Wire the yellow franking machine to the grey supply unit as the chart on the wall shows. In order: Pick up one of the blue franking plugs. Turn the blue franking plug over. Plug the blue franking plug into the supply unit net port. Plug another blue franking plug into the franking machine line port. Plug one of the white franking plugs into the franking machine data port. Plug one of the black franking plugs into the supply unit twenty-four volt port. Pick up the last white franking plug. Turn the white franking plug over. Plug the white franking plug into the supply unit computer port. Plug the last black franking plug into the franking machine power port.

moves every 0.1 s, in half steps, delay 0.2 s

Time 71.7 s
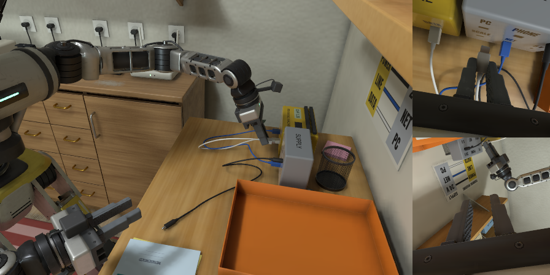C534 R469605347575499566434500575026e368604271 L545620426544589491479500402015e468576480

L504500502
L510500502
L511498501499500498500
L511498501
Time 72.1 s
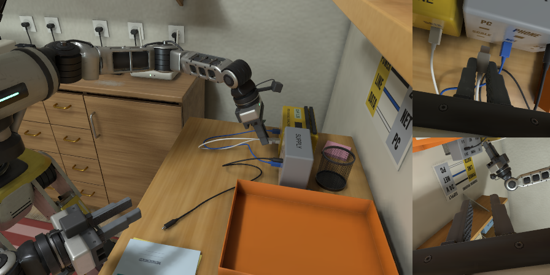C534 R469605347575499566434500575026e368604271 L546620427544589491479500402015e468576480

L510498502
L511500501
L511500501499502498500
L511498501
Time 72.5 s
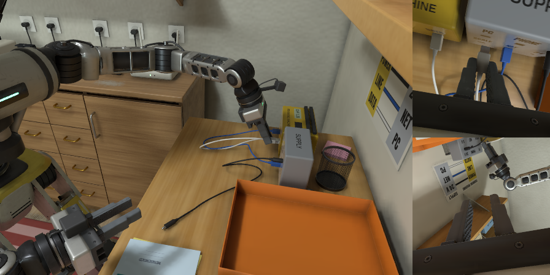C534 R469605347575499566434500575026e368604271 L548620427545589490479500402015e468577479

L511500501
L512500498
L510500497
L512498498
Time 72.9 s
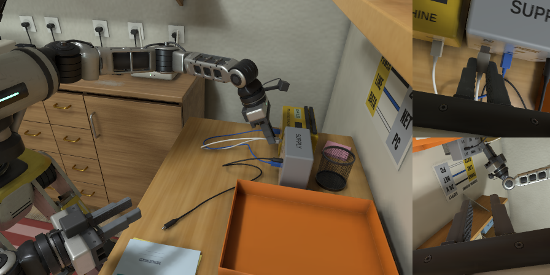C534 R469605347575499566434500575026e368604271 L551620427545589489478499402015e469577478

L513498497
L515500496
L517500496
L519500495
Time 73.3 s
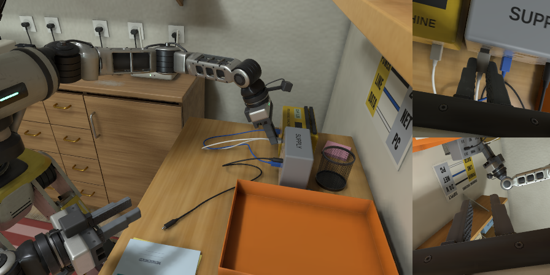C534 R469605347575499566434500575026e368604271 L552620427544589490478500402015e470577476

L517500496
hold
hold
L506500498
L502500499500500497511
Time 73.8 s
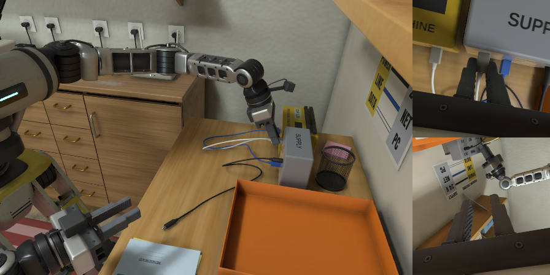C534 R469605347575499566434500575026e368604271 L553620427544589490478500402015e471577474

L500500500
hold
L498500501499500498500
hold
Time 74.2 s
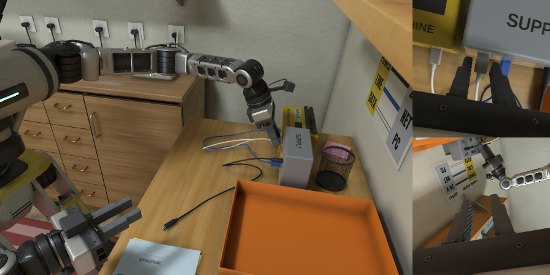C534 R469605347575499566434500575026e368604271 L554620426545589490478500402026e471577474

hold
hold
L490480503
L478460505
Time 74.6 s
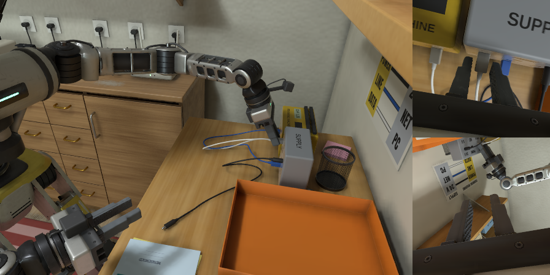C534 R469605347575499566434500575026e368604271 L553620426545589490478500402026e471577475

L462454508
L449464508
L443480500501510502500
L442496486501522502500
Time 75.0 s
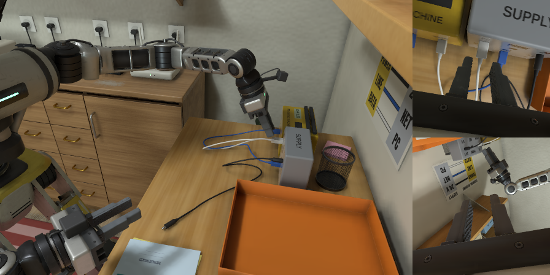C534 R469605347575499566434500575026e368604271 L547612428546588490478500402026e469575479

L445506465500538500500
L447508445500552500500e489494515
L447506435498562501500e497494505
L444506432498564501500e503506495
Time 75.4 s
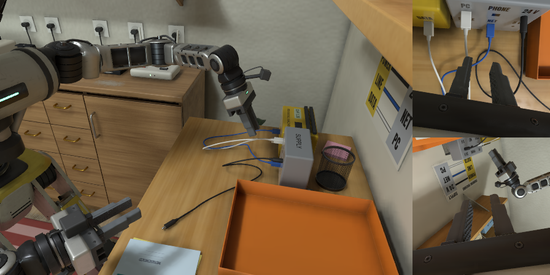C534 R469605347575499566434500575026e368604271 L535611423542588480458500409026e464574485

L443508430501566502500e508512488
L440508430501566502500e511506485
L440508433500566500500
L440506433500566500500
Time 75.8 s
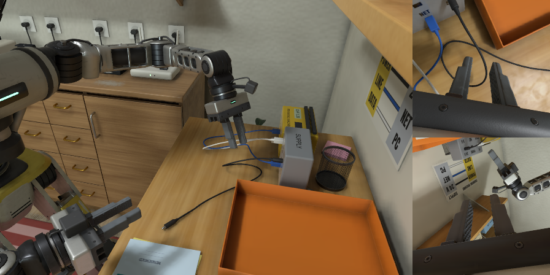C534 R469605347575499566434500575026e368604271 L522613408527589463420500440026e464575485

L441508435500564500500
L441508435500564500500
L440508436500566500500
L439506439500566500500
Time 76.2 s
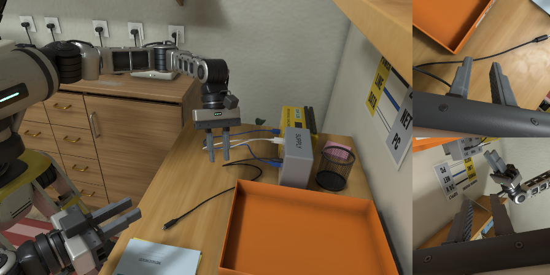C534 R469605347575499566434500575026e368604271 L509614393507589455401500485026e468577480

L439506439500566500500
L439506439500566500500e528506436
L441508440500564500500e527502432
L444512445500562500500
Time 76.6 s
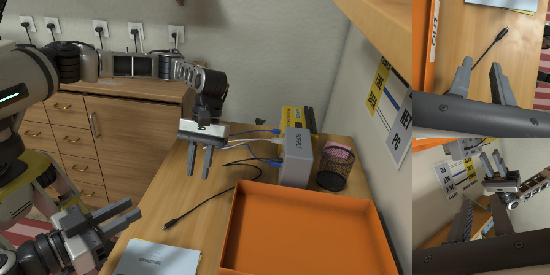C534 R469605347575499566434500575026e368604271 L495616379484589457407500536026e473580469

L455532454500550500500
L468550467500536500500
L484554484500520500500
L496544495
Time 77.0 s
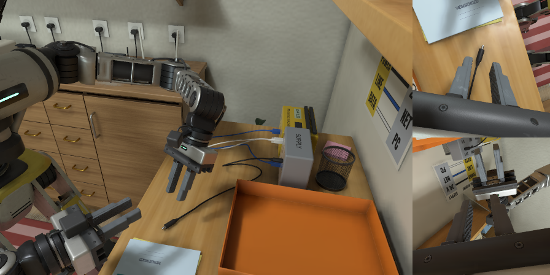C534 R469605347575499566434500575026e368604271 L484621368468589468429500571026e478582454

L500524500
L500508500
hold
hold
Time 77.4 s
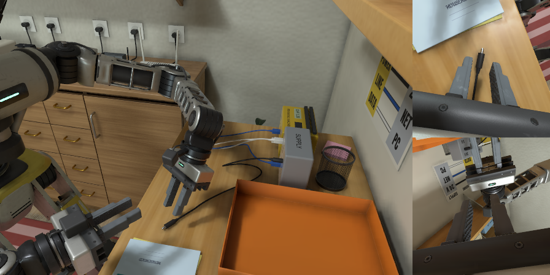C534 R469605347575499566434500575026e368604271 L483629367466589470433500575026e478586451

L497514500
L494530499
L495538497
L497536497
L497532500
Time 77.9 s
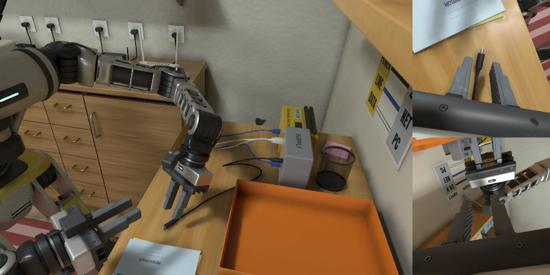C534 R469605347575499566434500575026e368604271 L482632367466589470433500575026e477587451

L498524501
L500512500
hold
hold
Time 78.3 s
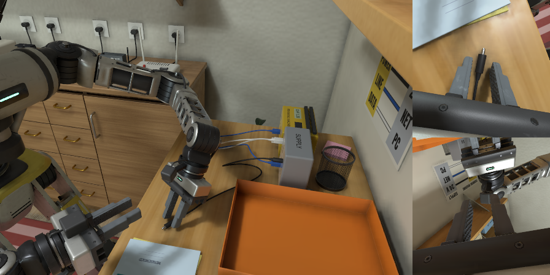C534 R469605347575499566434500575026e368604271 L482639366466589470433500575026e476591451

L501500502500500500474
hold
L500500500
hold
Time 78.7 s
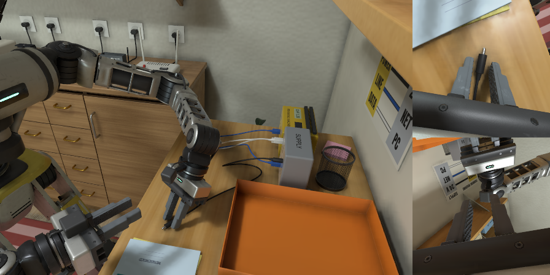C534 R469605347575499566434500575026e368604271 L482639366466589470433500575011e476591451

hold
hold
L500476500
L501448502500498500500e508472504
L508428509502492499500
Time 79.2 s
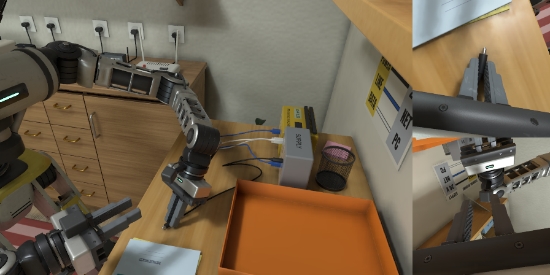C534 R469605347575499566434500575026e368604271 L482639367466589470433500575010e476591451

L515422524500484500500
L534442557498466501500
L553468586498448501500
L563484601500438500500
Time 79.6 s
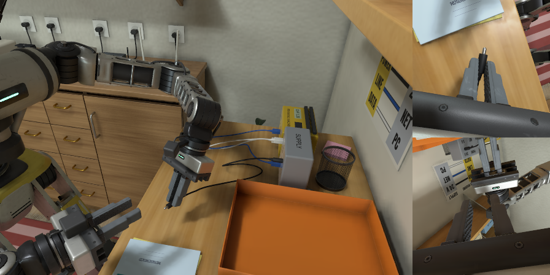C534 R469605347575499566434500575026e368604271 L485623370470589466426501568010e477584455

L564488606500436500500e455476596
L565490607500436500500e448474592
L566492609500436500500e445476581
L566492612500434500500e447480567
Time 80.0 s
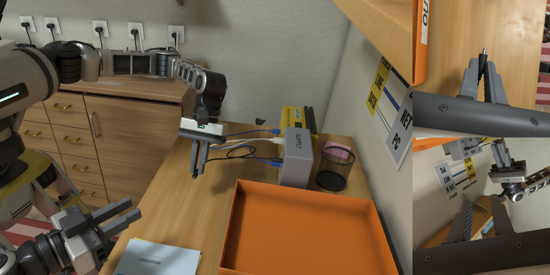C534 R469605347575499566434500575026e368604271 L498620393488589456404501527010e469580476

L566492612500434500500e449476558
L566492612500436500500
L567490613500436500500
L565492614500434500500
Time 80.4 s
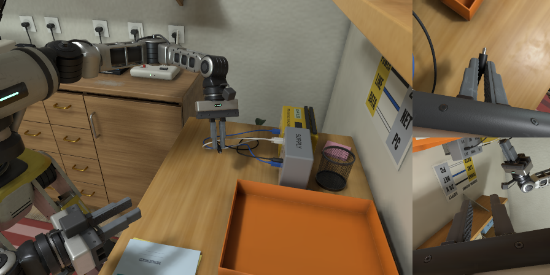C534 R469605347575499566434500575026e368604271 L513618417511589455403500477010e458575492

L565492614502434499500
L564492616502434499500
L564490616499434498500
L564490616499436498500
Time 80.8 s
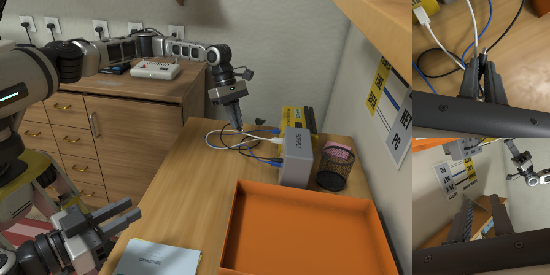C534 R469605347575499566434500575026e368604271 L527616442531589466426500433010e450571499

L561496613502438499500
L559516591502448499500
L559534565500460500500
L554552531500478500500
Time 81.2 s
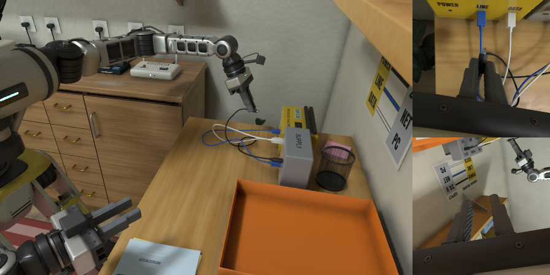C534 R469605347575499566434500575026e368604271 L541615467544588484465500406010e448570500

L545560504502492499500e533518471
L533556493
L524542491
L511526494
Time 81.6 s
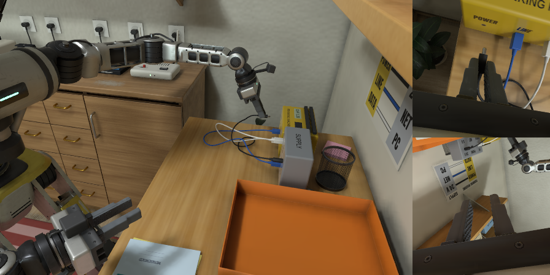C534 R469605347575499566434500575026e368604271 L552626474546588490480500402010e455574494

hold
hold
hold
hold
